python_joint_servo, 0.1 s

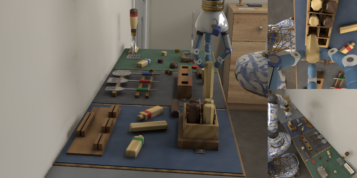R joints -32 21 20 109 -12 55 83, 338 297 211, 0 -8 -100, 91 -42 3, 28, tips 0 -23 146, 21 12 146, -16 9 145. Torso joints 576. Base. Camera 411 1467 512, 11 -94 -32, -99 -12 0
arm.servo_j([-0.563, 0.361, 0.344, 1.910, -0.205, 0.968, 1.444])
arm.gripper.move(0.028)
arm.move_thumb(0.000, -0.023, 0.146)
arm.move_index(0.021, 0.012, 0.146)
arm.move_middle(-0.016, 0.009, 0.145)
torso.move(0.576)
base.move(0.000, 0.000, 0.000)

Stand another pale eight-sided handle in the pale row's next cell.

arm.servo_j([-0.576, 0.382, 0.338, 1.917, -0.213, 0.933, 1.475])
arm.gripper.move(0.013)
arm.move_thumb(0.000, -0.020, 0.145)
arm.move_index(0.018, 0.008, 0.145)
arm.move_middle(-0.016, 0.010, 0.145)
